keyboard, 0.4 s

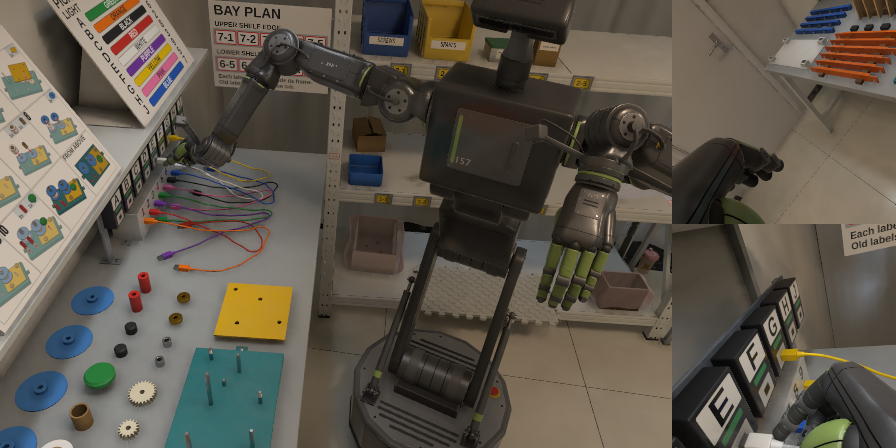R -411 758 1273, -78 62 9, 8 -4 100, 0, tips 15 36 125, 16 59 126, 7 43 74, -10 40 66, -21 39 59. L 354 516 597, 0 100 0, 44 0 90, 96, tips 15 12 123, 21 -106 124, 4 -106 125, -13 -107 122, -28 -104 102. Base. Camera 889, 3 60 80, 100 -6 0

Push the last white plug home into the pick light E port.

R> a10 r1 s3 thumb 1 5 -1 index 1 -6 -1 middle 0 0 -4 ring 0 0 -3 little 0 0 -2 L> d1
